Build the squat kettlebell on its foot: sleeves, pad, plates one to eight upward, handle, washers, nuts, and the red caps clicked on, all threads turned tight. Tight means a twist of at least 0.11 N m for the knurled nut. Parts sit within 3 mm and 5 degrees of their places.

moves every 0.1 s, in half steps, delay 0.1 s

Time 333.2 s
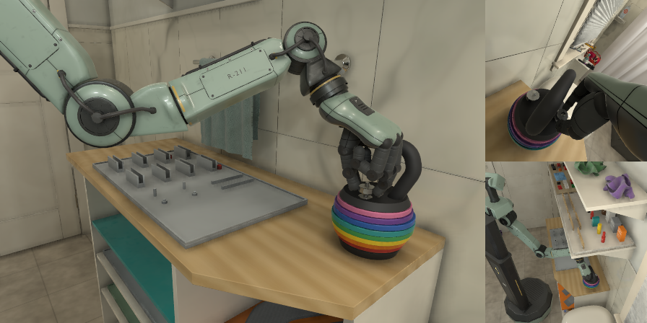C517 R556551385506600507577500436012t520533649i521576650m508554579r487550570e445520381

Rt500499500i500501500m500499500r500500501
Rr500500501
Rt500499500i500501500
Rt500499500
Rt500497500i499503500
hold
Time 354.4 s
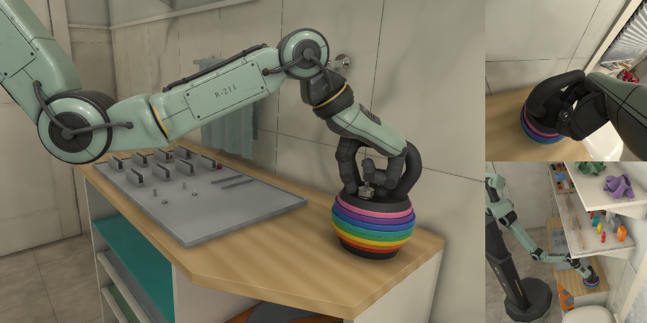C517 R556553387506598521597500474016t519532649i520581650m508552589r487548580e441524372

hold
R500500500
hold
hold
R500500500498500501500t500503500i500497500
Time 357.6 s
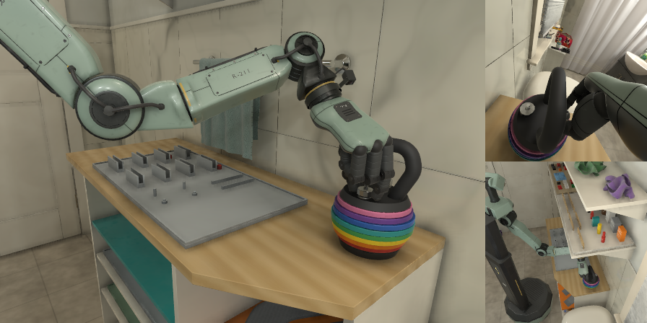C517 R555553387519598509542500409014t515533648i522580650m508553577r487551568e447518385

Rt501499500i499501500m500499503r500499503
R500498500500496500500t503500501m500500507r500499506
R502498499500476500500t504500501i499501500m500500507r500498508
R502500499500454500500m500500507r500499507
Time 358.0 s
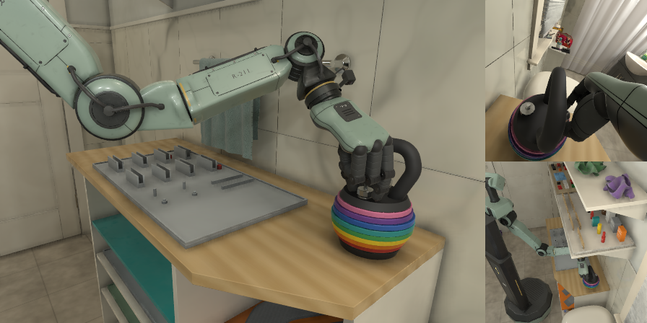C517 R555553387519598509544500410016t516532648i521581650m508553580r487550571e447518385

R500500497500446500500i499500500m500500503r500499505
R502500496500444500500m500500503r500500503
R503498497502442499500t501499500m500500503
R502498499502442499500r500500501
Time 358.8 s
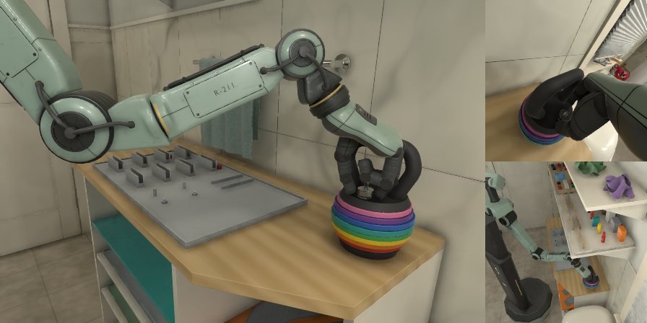C517 R556553387506598519595500470017t519531649i520581650m508552589r487548580e440524373

R498500501500498500500m499500501
hold
hold
Rt500503500i500497500
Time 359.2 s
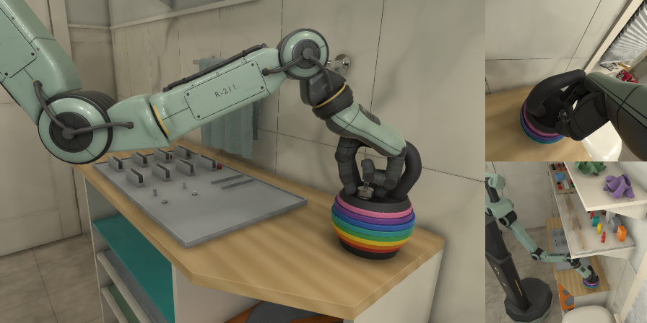C517 R556553387505598519597500475017t519531649i520581650m508552589r487548580e440524373

R497498500503504500500t500506500i501494500
R496498501503518500500i501494500
R497500500500530500500t500505500i500498500
R497500503500536500500t500504499i500493498
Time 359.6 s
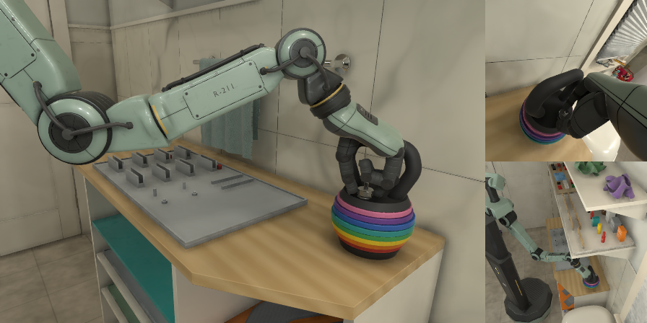C517 R555553387508598520593500463011t519535649i521578651m507552590r487548580e440524374

R497500503500538500500t502513496i502484495m500500497r500500497
R498500501498538501500t503522492i504475491m501500496r500500496
R498500501498538501500t504524492i504472490
R497498500500538500500m500500496r500500497
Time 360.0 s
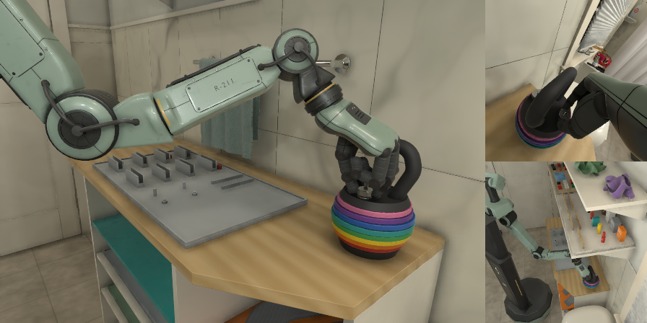C517 R555553387512598517580501440009t517537648i521577650m508553587r487548576e440524377

R494498500498538501500t507524492i504474491m500500496r500500497
R494498500498538501500t508524492m500500496r500500497
R493498498498538501500m500500496r500501497
R492498497498538501500m500500496r500501497
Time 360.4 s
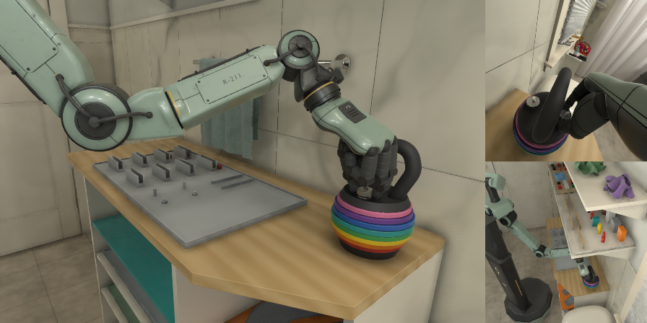C517 R556553387517598513560500420008t517537648i522576650m508553582r487548573e443521382

R493498498498536501500
R494498500498522501500t508523492m500500497r500501497
R496498501500508503500
R497500500501502502500t509524492m500501498r500501498
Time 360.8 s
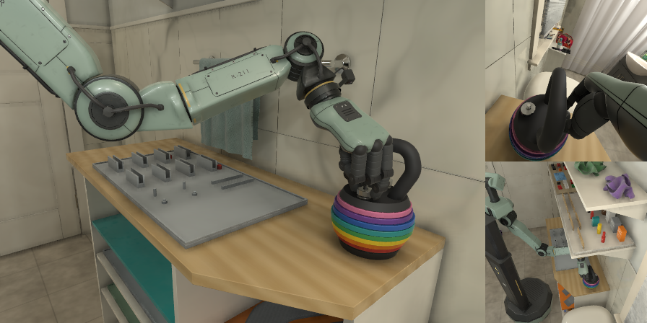C517 R555553387519598509543500410008t516537648i522576650m508553578r487550569e447518385

hold
Ri503475491m500501499r500501499
hold
Rt507518495i502481494
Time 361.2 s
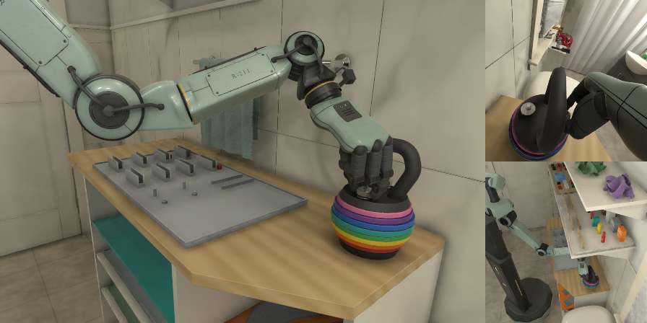C517 R556553387519598509542500409009t517537648i521576650m508554576r487551568e447518385

Rt502506499i501493499
Rt500499500i501500500r500499501
Ri501500500
R497500500i500501500
Rt501500500
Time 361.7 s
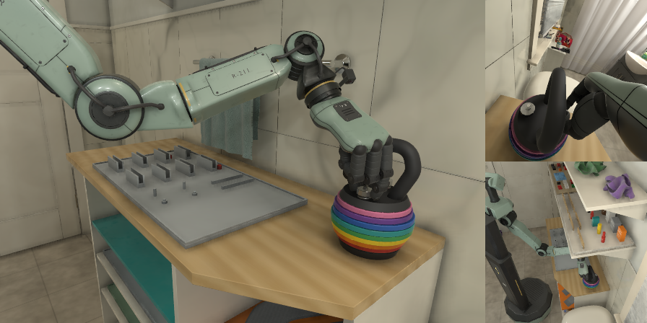C517 R555553387519598509542500409013t517535648i522579651m508554576r487550568e447518385

Rt500497500i499502500
R498500501t501493500i499506499m500499504r500499503
Rt502493500i499506499m500500507r500499506
Rt502496500i499504499m500500507r500499507
R500494500i499501500m500500507r500499507
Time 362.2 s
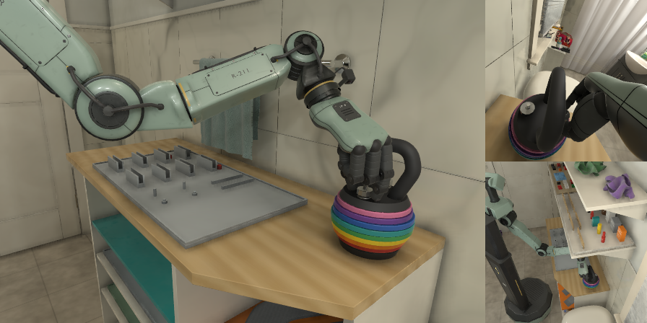C517 R555553387519598509542501409021t518528648i520584650m508553581r487549573e447518385

R500474500m500499506r500499505
R496450498i500499500m500499505
R479436497498494501500t501501500m500500503r500500502
R459436504498484504500
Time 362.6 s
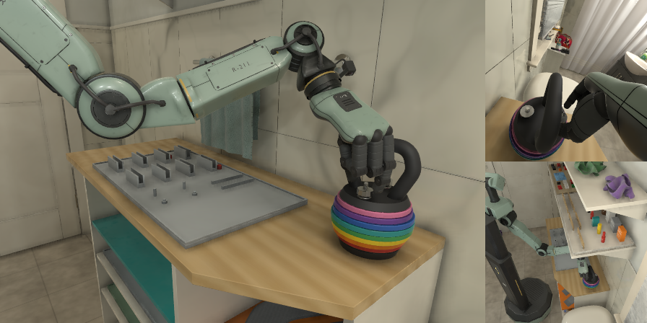C517 R554545387519598509543500410021t519528648i520585650m508552588r487548579e447518385

R439454542497464505500
R427478584497446508500
R425496604495438510500
R427504608494436508500
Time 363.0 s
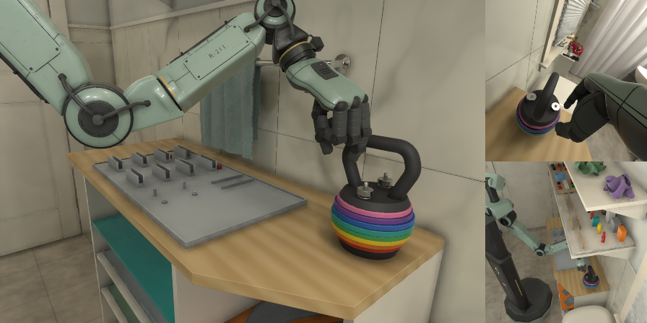C517 R542537396513598512564501423021t519529648i520584650m508553589r487548580e440522386

R428508609494438505500
R428510609494438505500
R428510609494436505500
R431512610495436504500
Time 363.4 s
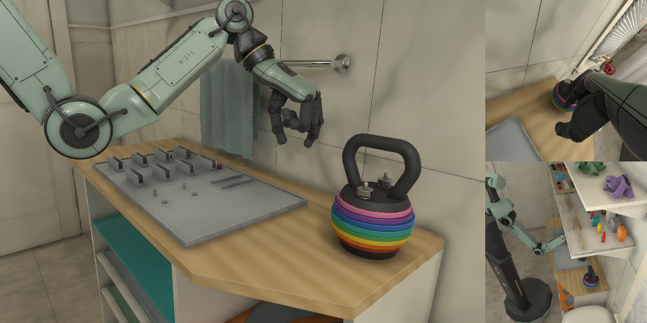C517 R524538423503600509594500467021t519529648i520584650m508553589r487548580e427528390

R431514610497436503500
R429514608498436501500
R427514608498436501500
R427514608498436501500
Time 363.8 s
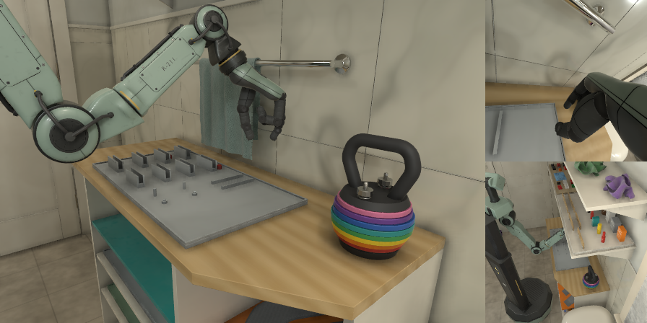C517 R510541443498600505600501509021t519529648i520584650m508553589r487548580e422530392

R425516606500436500500
R425518604500436500500
R424518605500436500500
R422516606502436499500
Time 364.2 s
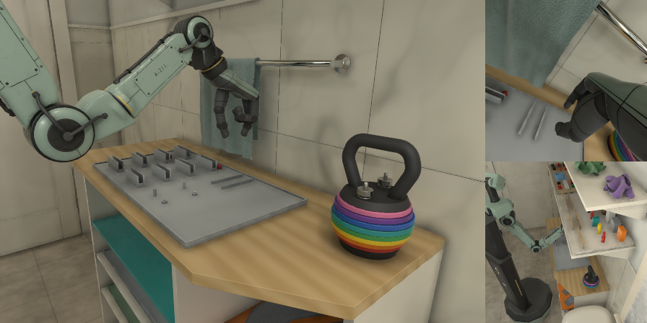C517 R493544466497600501584502554021t519529648i520584650m508553589r487548580e417531396

R421518605503436497500
R420520603504436499500
R418520602503436500500
R418520602504436499500
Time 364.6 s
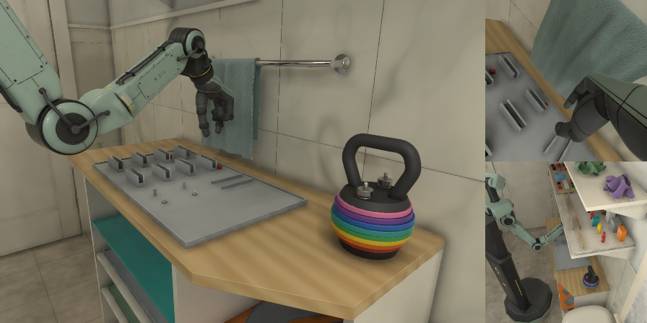C517 R476548489499600500549501587021t519529648i520584650m508553589r487548580e416529402

R417524600504436499500
R414526600506438500500
R416528599506438500500
R419532593506440500500
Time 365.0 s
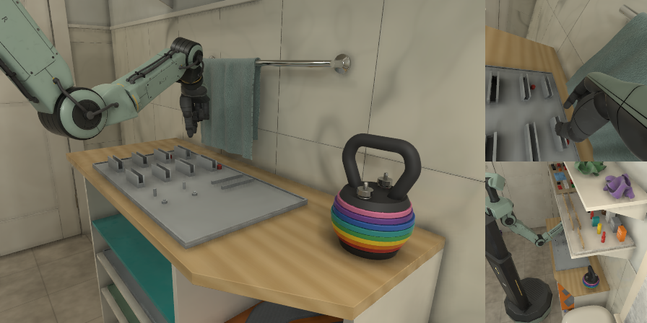C517 R456554514499600501496499600021t519529648i520584650m508553589r487548580e417522417

R430538578506450500500
R444544564504460502500
R452548554505464503500
R463556540504472502500
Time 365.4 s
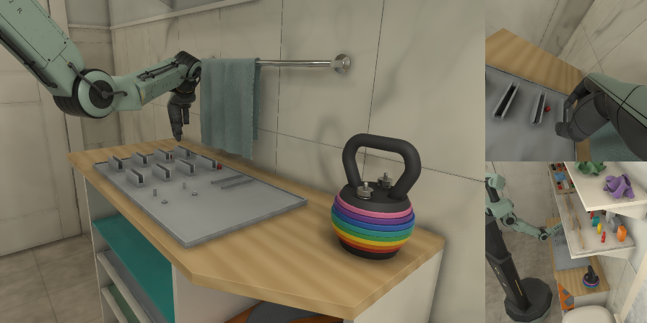C517 R443561529499600502463498593021t520529648i520584650m508553589r487548580e418515426

R475566526503482500500
R488548513503492500500
R497518503503498500500
R499504498
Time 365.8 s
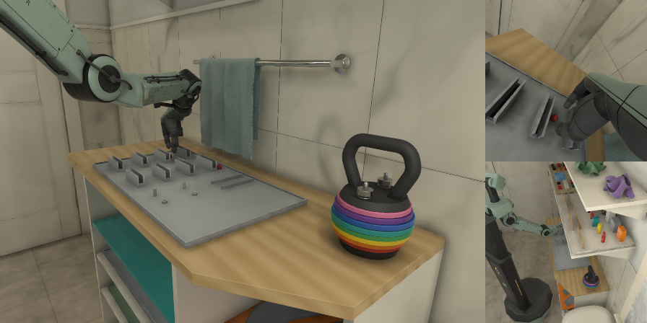C517 R437573536498600503450496586021t520529648i520584650m508553589r487548580e419509433

hold
hold
hold
R501500502
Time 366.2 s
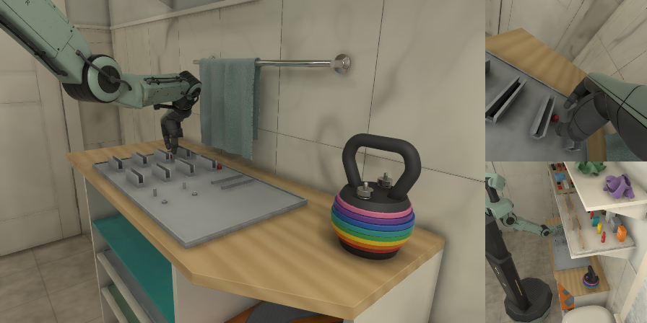C517 R437574535498600504450495586021t520529648i520584650m508553589r487548580e419510433

R501500502
hold
hold
R495514497
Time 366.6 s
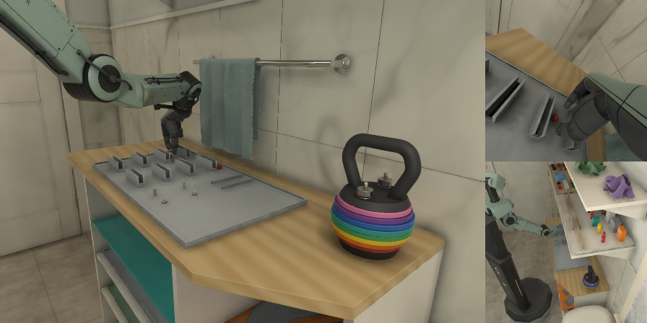C517 R437574536498600504450495586021t520529648i520584650m508553589r487548580e419509433

R491526492t500503500i500496500
R492526494
R497518497t500503500i500496500
R499510498t500503500i501495500
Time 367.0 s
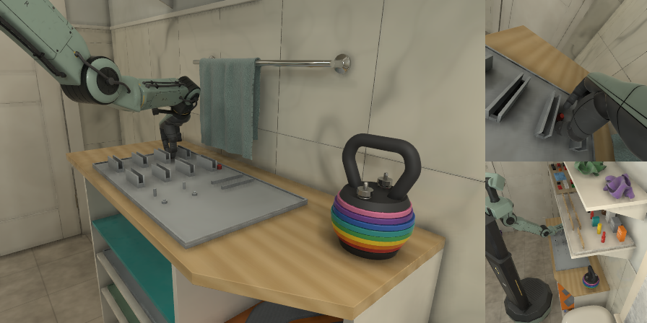C517 R435578535498600504450495586017t520531648i520581650m508553589r487548580e419510432

Rt500503500
Ri501495500
Rt500504500i500496500
Ri500496500
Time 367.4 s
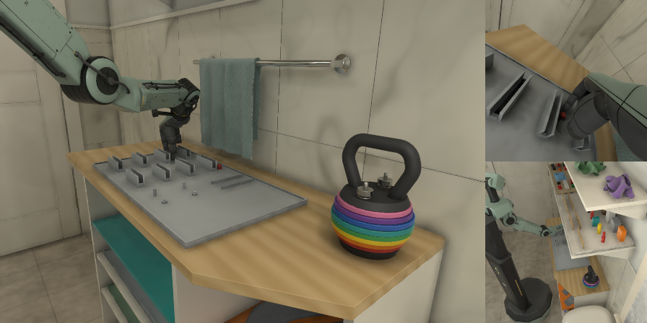C517 R436579534498600504450495586013t520533648i521577650m508553589r487548580e419510432

Rt500505500i500496500
Rt500505500i500495500
R498498501t500506500i500495500
R500474500t500507499i501495500
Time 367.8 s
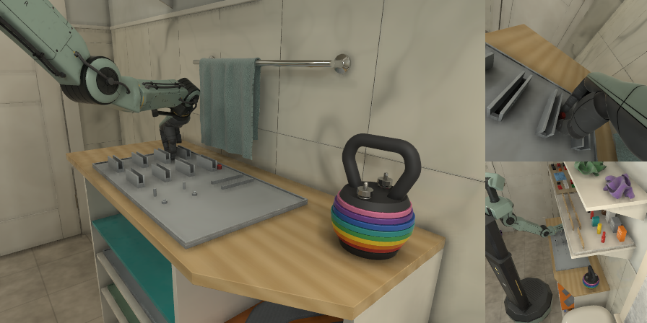C517 R436579534498600504450495586009t520534649i521571650m508553589r487548580e419510432

R503446497501502502500t500501500i500498500
R514430485501510502500t500504499i501496499r500500499
R523426472498514501500t501508498i501492497m500500497r500500497
R530426464498518501500t501511497i502490496m500500496r500500496
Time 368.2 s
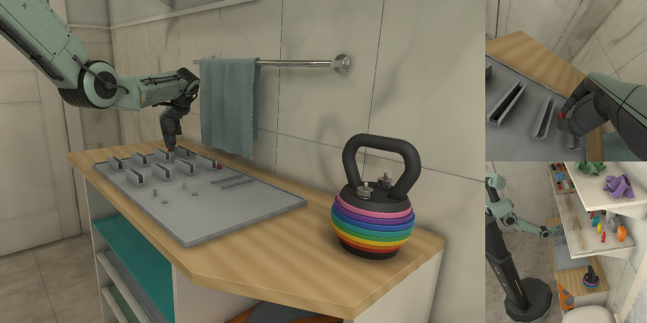C517 R437569533498600505453494588005t519537649i521569651m508553589r487548580e418513429

R539432453498524501500
R547436441497530500500t501512497i502490497m500500496r500500497
R558436429497536500500t501511497m500500496r500500497
R570436413498542501500m500500496r500500497
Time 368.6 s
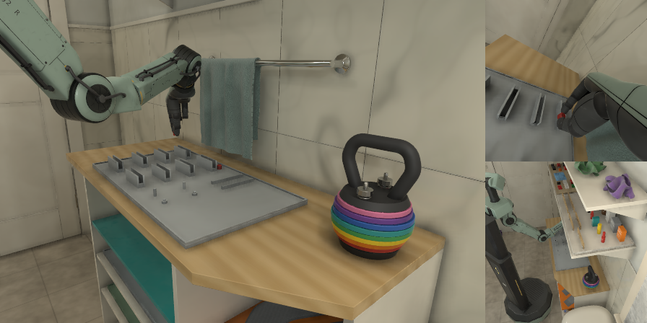C517 R445553523498600505469495595003t519539649i522568650m508553585r487548575e418519421

R580438403498548501500m500500496r500501497
R583444400497552500500t502510497m500500496r500501497
R585450396497552500500
R586456395497552500500i501489496m500500497r500501497
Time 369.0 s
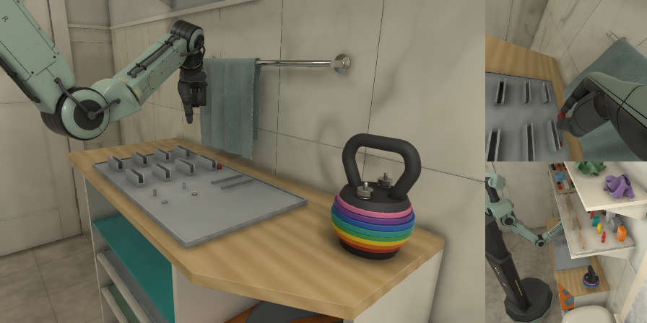C517 R462540502500600506505494600003t519539648i522569650m508553579r487549571e419525409

R586460395497554500500
R586464392497554500500
R586468389497556500500m500501499r500501498
R586474389497556500500
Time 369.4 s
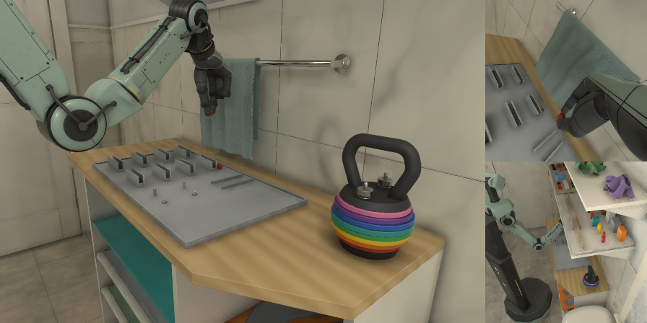C517 R483529476502600505548494587003t519539648i522568650m508553577r487550569e422528399

R586478389497556500500
R588480388497556500500
R590482386497556500500
R587488386497558500500
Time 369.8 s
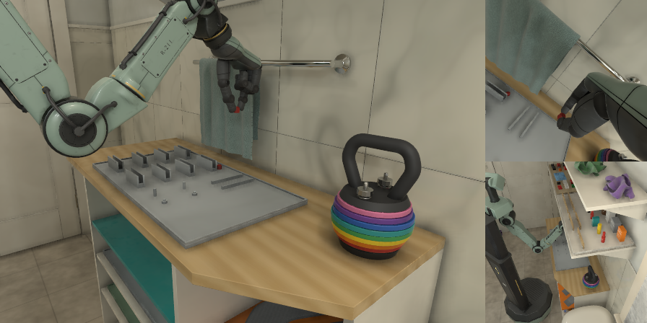C517 R500525454503600504577495564004t519539648i522568650m508554576r487551567e426528394

R587492386496558498500
R585498385497556497500
R584508383499556498500
R583516382497556500500
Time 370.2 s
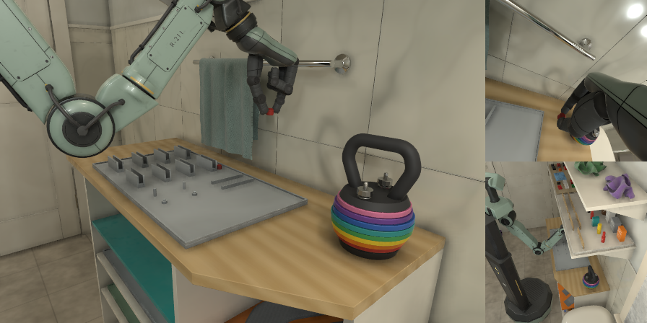C517 R519523429504600502597495526004t519539648i522568650m508554576r487551567e432527389

R581522383497556500500
R580530384497556497500
R579540390497554497500
R580550397497552497500
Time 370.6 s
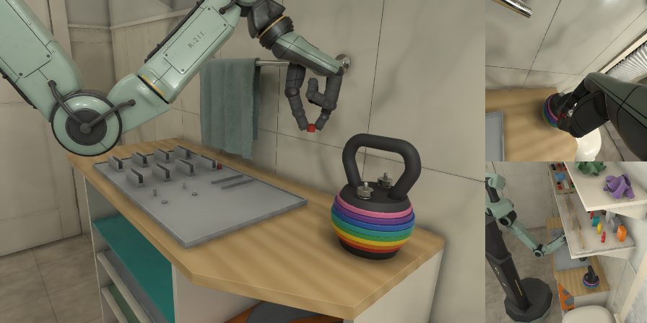C517 R536528403504600500599496484004t519539648i522568650m508554576r487551567e438524384

R576558419497544500500
R564560455497530500500t503511498r500501500
R545548485497518497500
R520524499
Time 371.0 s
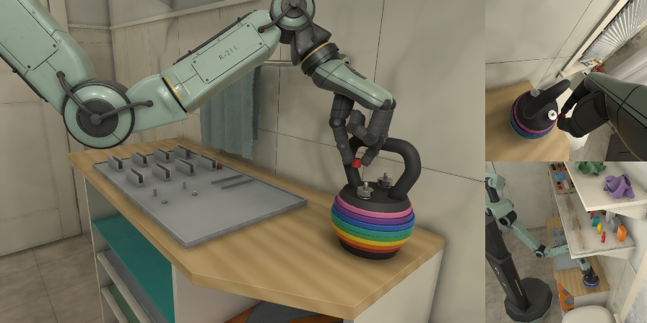C517 R552540386503600499589497454004t519538649i522568650m508554576r487551567e446520381

hold
R500500500
hold
R503504500
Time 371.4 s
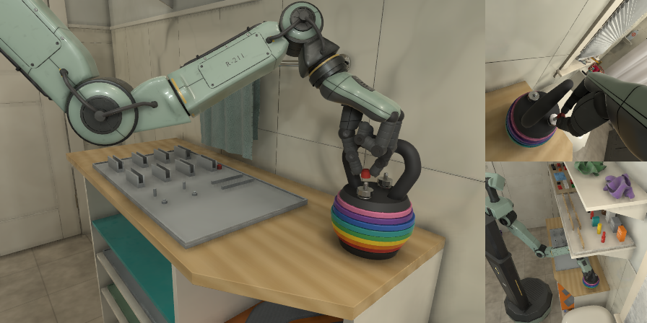C517 R555543386504600498587495451004t521538649i522568650m508554576r487552567e446519381

R503510503
R501510502
R500506500
R500506500
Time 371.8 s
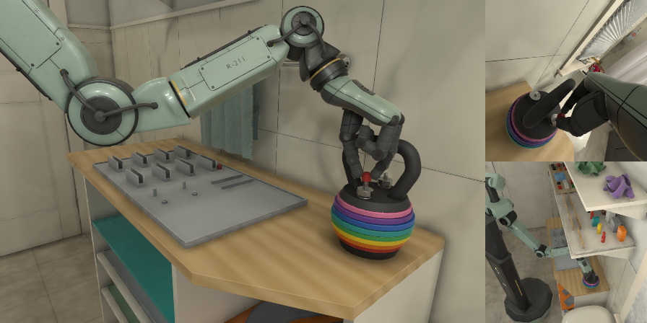C517 R556545386504600498587495451004t521538649i522568650m508554576r487552567e446519381

R500508500
R500508500
hold
Rt501512496
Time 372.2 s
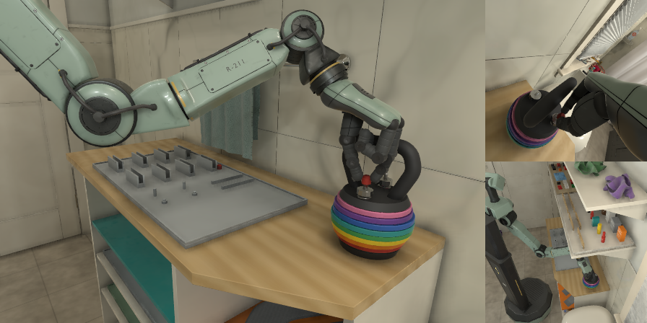C517 R556546386504600498587495451004t521538649i522568650m508554576r487552567e446520381

hold
R500500500
hold
hold
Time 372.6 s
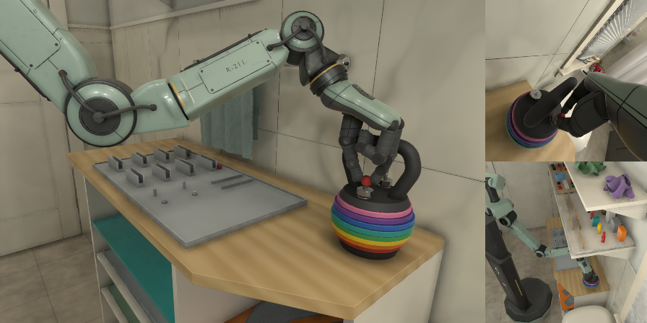C517 R556546386504600498587495451004t521538649i522568650m508554576r487552567e446520381

hold
R499498498
hold
hold
R500504500
